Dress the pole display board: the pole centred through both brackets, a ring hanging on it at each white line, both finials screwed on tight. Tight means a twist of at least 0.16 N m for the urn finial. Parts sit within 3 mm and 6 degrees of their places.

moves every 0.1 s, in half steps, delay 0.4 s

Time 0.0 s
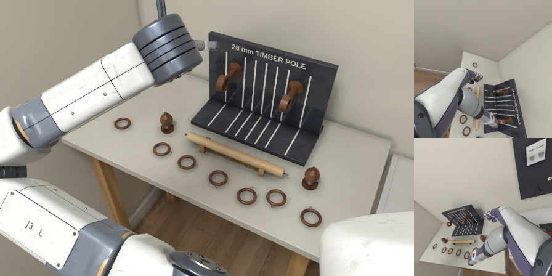C545 R596607351430549552561503579096t515488623i521606624m504606625r487607622l472604602e662644274 L489594401551547573585460466096t515512623i521394624m504394625r487393622l472396602e418600333

hold
B502500505
B506500516
B511500532
B516500548
B521499561
B525498569
B526497573
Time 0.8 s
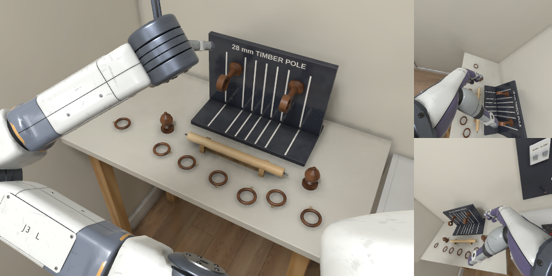C545 R594607354428549550559503581096t515488623i521606624m504606625r487607622l472604602e662644277 L485594400549546574586460468096t515512623i521394624m504394625r487393622l472396602e417600332

B526495574
B523494569
B521494562
B516495548
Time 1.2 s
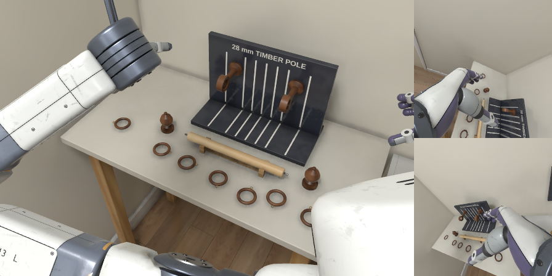C545 R576607373420549534541504591096t515488623i521606624m504606625r487607622l472604602e659644313 L461594397533546582591460486096t515512623i521394624m504394625r487393622l472396602e408600315

B511496534
B505498517
hold
hold
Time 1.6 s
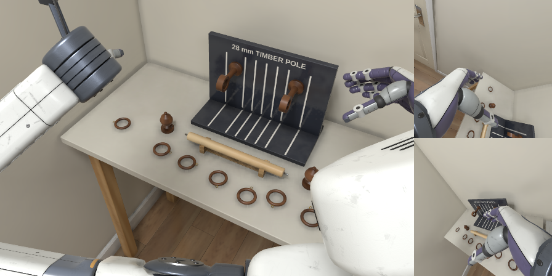C545 R562608385415549521526504597096t515488623i521606624m504606625r487607622l472604602e654644336 L444594390519546587592460501096t515512623i521394624m504394625r487393622l472396602e405600302

hold
hold
hold
hold
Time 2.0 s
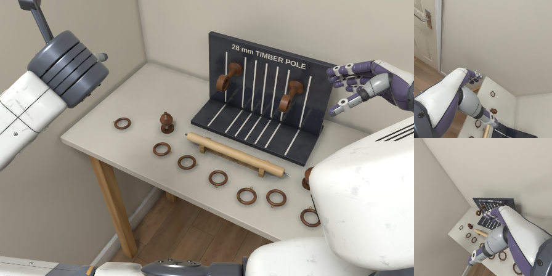C545 R558607387414549517521503598096t515488623i521606624m504606625r487607622l472604602e650644346 L440594387515547587592460506096t515512623i521394624m504394625r487393622l472396602e405600296

R500510500e500510500 L500508500e500510500
R501522497e500524500 L501522497e500524500
R500540500e500538500 L500540500e500540500
R499550503e501548497 L498552501e498556505
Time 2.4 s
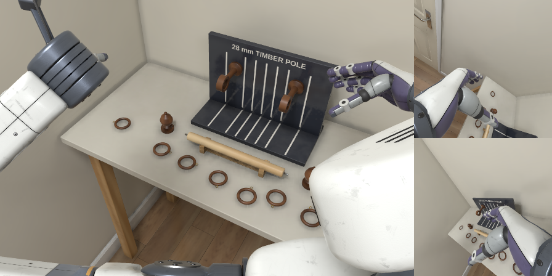C545 R558607388414549517522504598096t515488623i521606624m504606625r487607622l472604602e650644346 L440594387515547587592460506096t515512623i521394624m504394625r487393622l472396602e405600296

R499558503e503554494 L499558503e497574515
R500552500e503550496 L500552500e499564510
R502550499e502550499 L500550500e500554504
R502548499e500548500 L499548498e499548498
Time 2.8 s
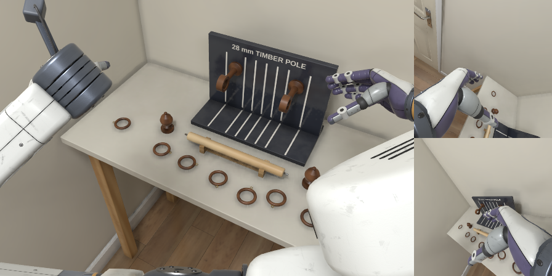C545 R558614388414549517521504598096t515488623i521606624m504606625r487607622l472604602e651651345 L440601387515547587592460506096t515512623i521394624m504394625r487393622l472396602e405607296

R499546498e498548501 L502548499e499546498
R498544501e498544501 L500544500e501540497
R498542501e500542500 L500542500e500542500
R500544500e502542499 L500544500e501546502
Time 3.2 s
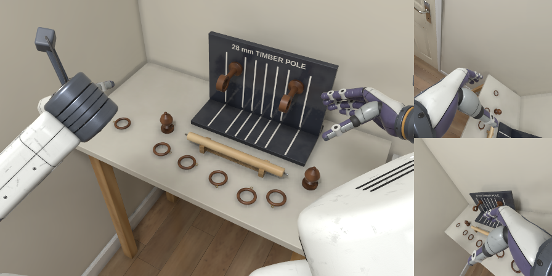C545 R558624388414549517521503598096t515488623i521606624m504606625r487607622l472604602e651658345 L440610387515547587592460506096t515512623i521394624m504394625r487393622l472396602e405616298

R502542499e500542500 L500542500e501542497
R500540500e499542503 L500540500e502534495
R500532500e497536506 L500532500e504518486
R500520500e497524506 L500520500e502508487
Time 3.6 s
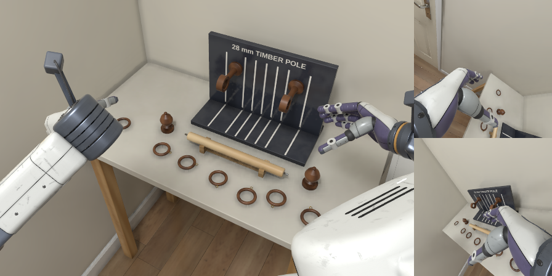C545 R558633388414549517521503598096t515488623i521606624m504606625r487607622l472604602e651667345 L440619387515547587592460506096t515512623i521394624m504394625r487393622l472396602e405625298

Le503498494
hold
hold
hold
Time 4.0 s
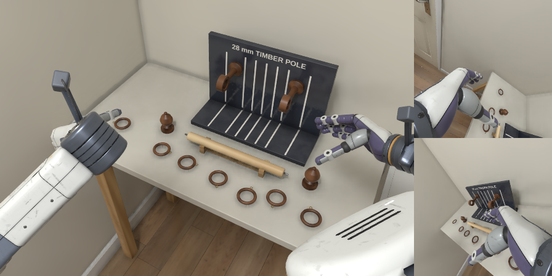C545 R558640388414549517521504598096t515488623i521606624m504606625r487607622l472604602e651677346 L440627387515547587592460506096t515512623i521394624m504394625r487393622l472396602e405632296

L500502500
hold
Li499500500m500507500r500502500
Li497500500m500533494r500520501l501508504
Li495500500m501555473r501551487l503537506
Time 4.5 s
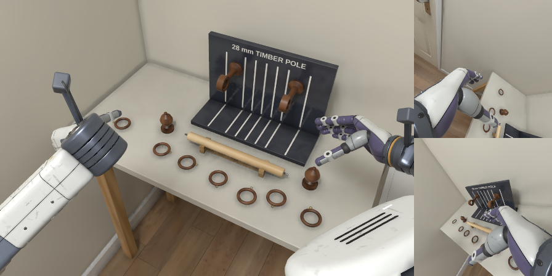C545 R558640388414549517521503598096t515488623i521606624m504606625r487607622l472604602e650677346 L440627387515547587592460506096t515512623i521394624m504394625r487393622l472396602e405632296

Li495500500m502550457r502562457l507561486
Lm502527461r502541448l506553460
Lr502515463l504526456
Lm500502493r501501487l500504474
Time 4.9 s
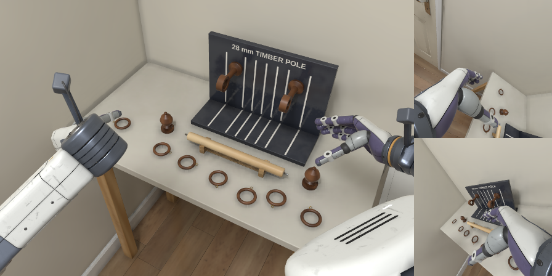C545 R558640388414549517521503598096t515488623i521606624m504606625r487607622l472604602e650677346 L440627387515547587592460506096t515512623i520394624m504406625r487399622l472397603e405633296

Lm500501495l500500492
Lr500499496l501500495
Lm500500497l501499496
R495500498498498501500 Lr500500498l500499497
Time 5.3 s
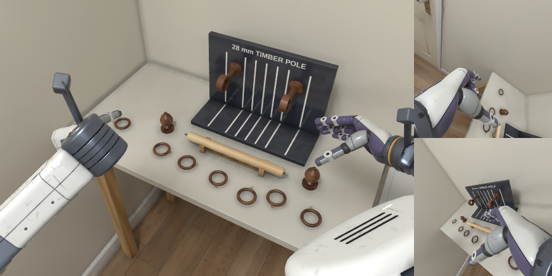C545 R558640388414549517521503598096t515488623i521606624m504606625r487607622l472604602e651677346 L440627387515547587592460506072t515512623i515395624m506456579r490460571l479462567e405633296

R486502496494496506500e497500502 Lr500500499
R473502492488492511500e496500505
R462504489482488517500e492500507
R449504482474484523500e487502510
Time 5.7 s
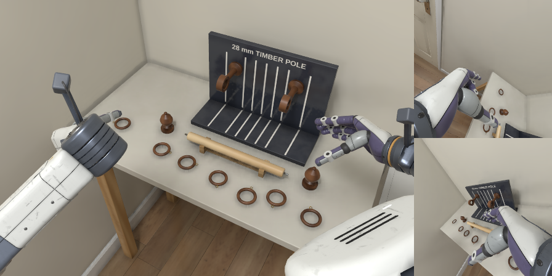C545 R558640388414549517521504598096t515488623i521606624m504606625r487607622l472604602e650677346 L440627387515547587592460506072t515512623i515395624m506457575r490460567l479461560e405633296

R437504478466480530500e485502510
R430502473458478535500e477502513
R423498469446476539500e476502515
R420492467437476544500e470502516
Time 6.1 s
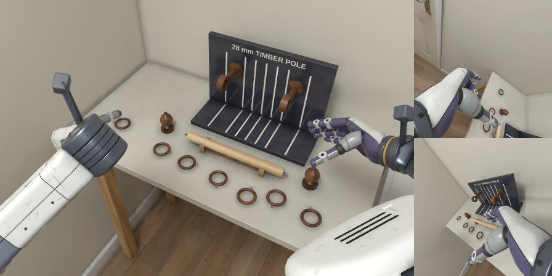C545 R552641386410542507514514598096t515488623i521606624m504606625r487607622l472604602e649677347 L440627387515547587592460506072t515512623i515395624m506456575r490460566l479461560e405633296

R417486466427476545500e473500517
R418482468414478548500e467500518
R422476475403478547500e467500518
R423474485391480547500e461504520
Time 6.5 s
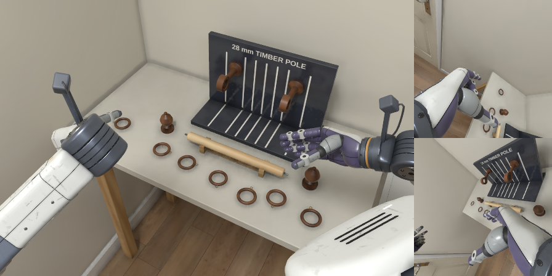C545 R537640379403516483492545589096t515488623i521606624m504606625r487607622l472604602e644677350 L440627387515547587592460506072t515512623i515395624m506456575r490460566l479461560e405632296

R425474501381484545500e461500520
R427480520372486541500e459498521
R430486543364490539500e456494520
R430494564357494536500e450494521
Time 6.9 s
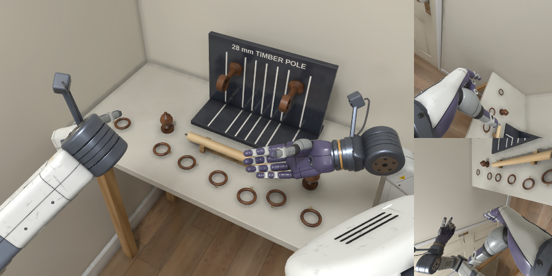C545 R521634373409470473460579546096t515488623i521606624m504606625r487607622l472604602e637677354 L440627387515547587592460506072t515512623i515395624m506456575r490460566l479461560e405633296

R435500582354500533500e448488522
R442506594356504534500e451480523
R452508602360508536500
R458516606366514538500
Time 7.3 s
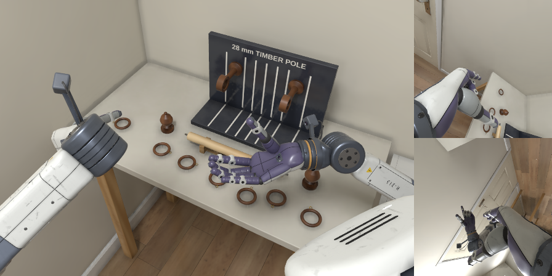C545 R507628380425435512435570469096t515488623i521606624m504606625r487607622l472604602e628677358 L440627387515547587592460506072t515512623i515395624m506456575r490460566l479461560e405633296

R464526604368518539500e453462522
R472538598374520540500e452460520
R479550590382526543500e452458517
R487560583386532542500e453458515
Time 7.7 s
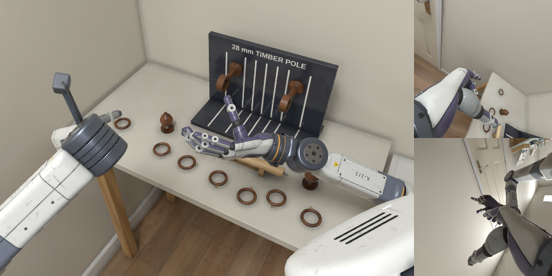C545 R497630401440460569424499434096t515488623i521606624m504606625r487607622l472604602e618672363 L440627387515547587592460506072t515512623i515395624m506456575r490460566l479461560e405632296

R496568571395538542500e454460512
R504574562402542543500e453462510
R512576551413548541500e458462507
R520574539421554539500e457462505
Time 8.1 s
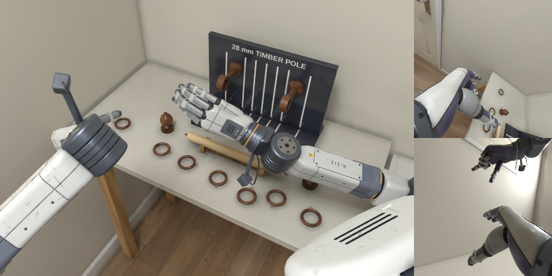C545 R492641421457516589428435477096t515488623i521606624m504606625r487607622l472604602e608664366 L440627387515547587592460506072t515512623i515395624m506456575r490460566l479461560e405632296

R527568528431556536500e456464504
R531562519441558533500e462468501
R536554512452558529500e462464501
R537548505461556524500e465472499
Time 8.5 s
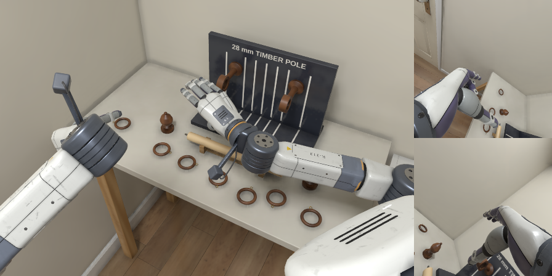C545 R494658432470560574454423543096t515488623i521606624m504606625r487607622l472604602e600657368 L440627387515547587592460506072t515512623i515395624m506456575r490460566l479461560e405632296

R539540501469554522500e470470499
R537534496475550516500e473476497
R533526493480544513500e477480496
R530520492485538510500e476486497
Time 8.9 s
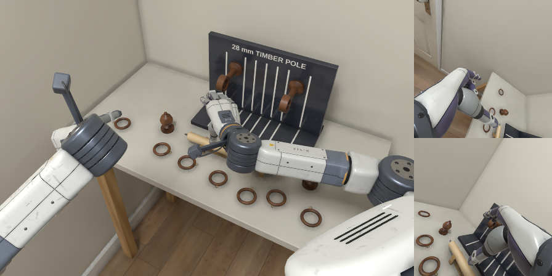C545 R500671435479579557496441581096t515488623i521606624m504606625r487607622l472604602e593651368 L440627387515547587592460506072t515512623i515395624m506456575r490460566l479461560e405632296

R526514493489532509500e483486498
R519510494491524505500e486488499
R515506494495518503500e490490499
R509504495497510502500
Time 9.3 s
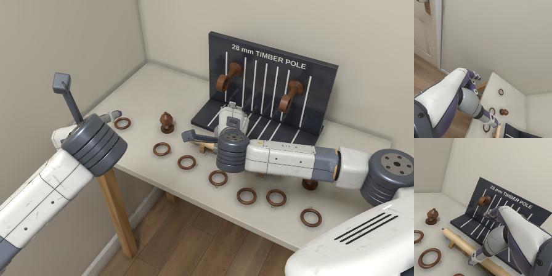C545 R508677434486586549529456585096t515488623i521606624m504606625r487607622l472604602e588648368 L440627387515547587592460506072t515512623i515395624m506456575r490460566l479461560e405633296

R503502498498504501500
hold
hold
hold
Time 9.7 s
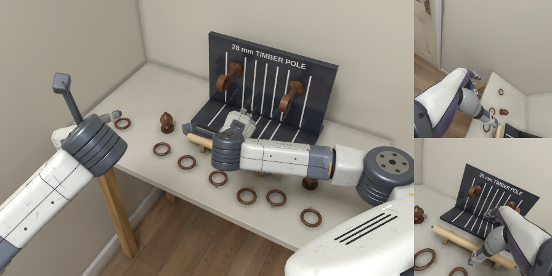C545 R512679433490588547544462581096t515488623i521606624m504606625r487607622l472604602e586646368 L440627387515547587592460506072t515512623i515395624m506456575r490460566l479461560e405632296

hold
Rt500509501i500491501m500490500r500491500l500493504 L499506507497508502500t500491502i500515502
Rt500512501i500488501m500488500r500488500l500491505 L499514519490518503500t500488501i500517498
Rt500513501i500487501m500488500r500488500l500491504 L497528536482534508500t500488501i500515496
R498500501t500512500i500489500m500488500r500488500l501490504 L498538549473546513500t500491498
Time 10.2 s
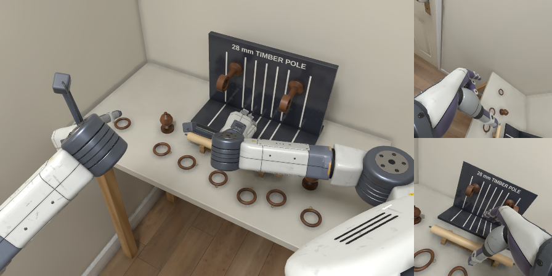C545 R512680433490588546545463581096t515488623i521606624m504606625r487607622l472604602e586646367 L440627387515547587592460506072t515512623i515395624m506456575r490460566l479461560e405632296

Rt500512500i500489500m500488500r500488500l501492502 L498544558474556515500t500492497i500503499
Rt500512500i500490500m500488500r500488500l500490502 L499546560477560517500t500485501i501514498m500500498r500500498l500500498
Rt500506500i500499500m500499500r500495500l500494500 L502548561483564519500t500500498i500499499m501500500r499500500l501500500
Rt501518498i500492499m500496499r500496500l500495500 L500548562484566520500t500497500i500501500r499500500
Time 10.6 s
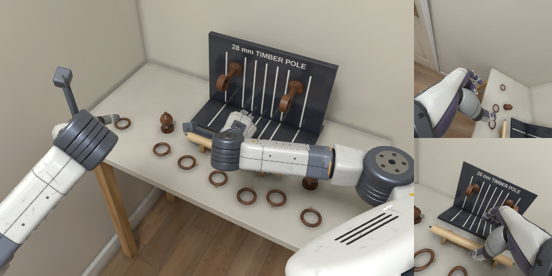C545 R512680433490588546545463581073t515503625i521590626m504592625r488592622l472593608e586646367 L440632393530557577593465490048t515498624i515413621m506456575r490460566l479461560e405638299

Rt500502500i500498500m500498500 L501546564488568520500t501490499i501506499m500500498r500500498l500500499
Rt501515498i500489499m500492499 L502544561493566520500t500501497i500497500m499500500r500500501l500500501
Rt499493500i500501500m500498500 L504546562500568521500t500498500i500502499m500500499r500500499l500500499
L503546560504566520500t500494500i500506499m500500497r500499498l500500498
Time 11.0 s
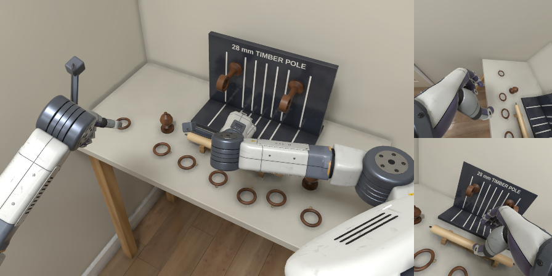C545 R512680433490588546545463581054t515513624i521583626m504583625r488582622l473584609e586646367 L441641402547570554587472460038t516491623i515419620m506457574r490460565l479461559e405636299

Rt499490501m500502501 L503546560507566521500t499506499i499495500m500500501r500500501l500500501
L505546559511566524500t499507497l500500501
L509546557514566524500t500509497r500500502
L508546555517564523500t499503498
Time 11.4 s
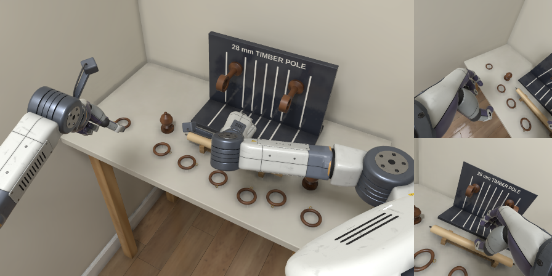C545 R512680433490588546545463581041t515521624i521576625m504578625r488580622l473582609e586646367 L442650413556579527564480426034t516488622i516420620m506456573r490460565l479461559e407625302

L508546555520564523500t500501499
L508546555523562524500t501501500
L509546554525560525500t500501500
L510546551528560526500
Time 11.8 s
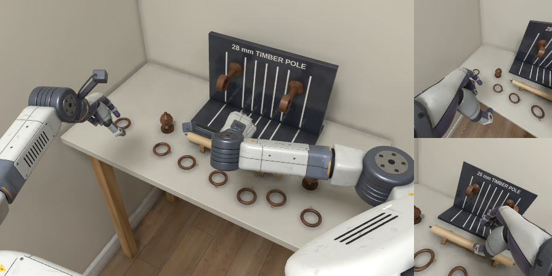C545 R512680433490588546545463581050t515514624i521579625m504579626r488580622l473582609e586646367 L443661425549587507522495402042t515493620i515414620m506457574r490460566l478461559e411621316

L509546550531560526500
L508546548531558526500
L507546546532554525500
L507542542531548524500e532512553
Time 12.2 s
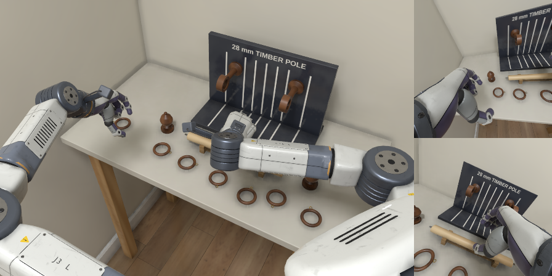C545 R512680433490588546545463581050t515514624i521579625m504579626r488580622l473582609e586646367 L444670436536593503479512403043t515493619i515414620m506457574r490460566l478461559e416624329

L504532532526538518500e532496542
L503518521518526513500e526488531
L500510509509514509500
hold
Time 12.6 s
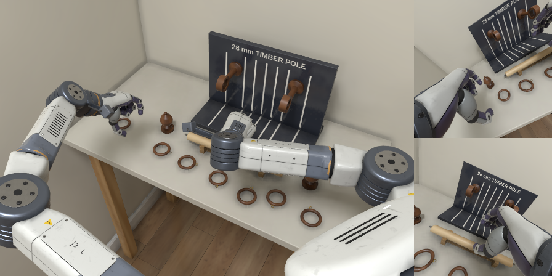C545 R512680433490588546545463581050t515514624i521579625m504579626r488580622l473582609e586646367 L445679445523597513443524422043t515493619i515414620m506457574r490460566l478461559e421630341

hold
L500500500
hold
hold
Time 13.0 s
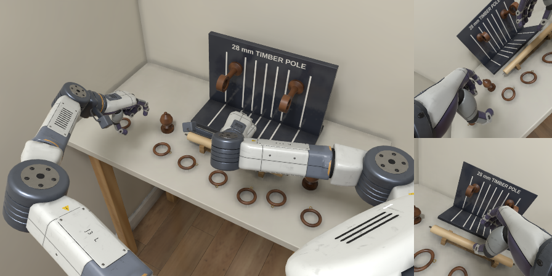C545 R512680433490588546545463581050t515514624i521579625m504579626r488580622l473582609e586646367 L445682448518597518432526431043t515493619i515414620m506457574r490460566l478461559e425629345

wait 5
R501510502 L503504501499494498500
R505522504 L508510502497486499500
R509542509 L515518503492472502500
R514558513 L521526504489460504500e499476489
R516572516e508552498 L527530508489452504500e510464497
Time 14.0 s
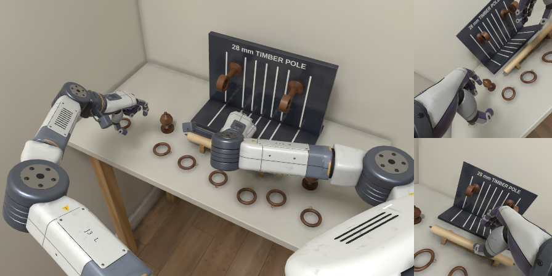C545 R512680433490588546545463581050t515514624i521579625m504579626r488580622l473582609e586646367 L445682448518597518432526431043t515493619i515414620m506457574r490460566l478461559e425628345

R517576518e507560496 L530532509489450504500e525450509
R514570517 L530532509488448502500e544438521
R514560517e502546492 L532534508486446503500e568430536
R510546515e500544491 L531534506486446503500e592426547
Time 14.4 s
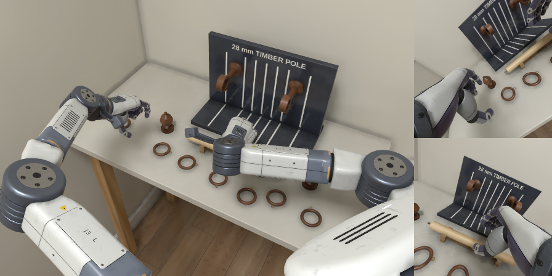C545 R513687434490588546545463581050t515514624i521579625m504579626r488580622l473582609e587650368 L447685449514598516445522420043t515493619i515414620m506457574r490460566l478461559e424625344

R507536512e498536492 L529530507486448503500e608432554
R505522509 L522526506489456504500e580464540
R502512503 L517522506490466503500e540496526
R501508502 L515522506492470502500e514514517
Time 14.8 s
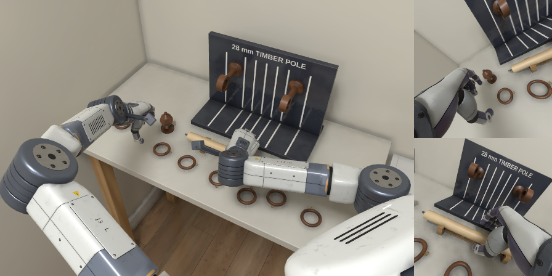C545 R516700438490588546545463581050t515514624i521579625m504579626r488580622l473582609e588660367 L453692450507599511476513404043t515493619i515414620m506457574r490460566l478461559e432615347

L513524507494470501500e508522518
R501504502 L515538506494470501500e508532523
L514550504495474503500e505540525
L508552502497484502500e496542518
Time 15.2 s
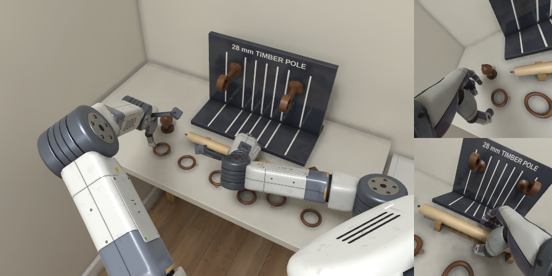C545 R518706439490588546545463581050t515514624i521579625m504579626r488580622l473582609e588665366 L458698451502600504508504400043t515493619i515414620m506457574r490460566l478461559e447608356

L501542502e490536510
L498528501e489528504
L500516500e492518502
hold
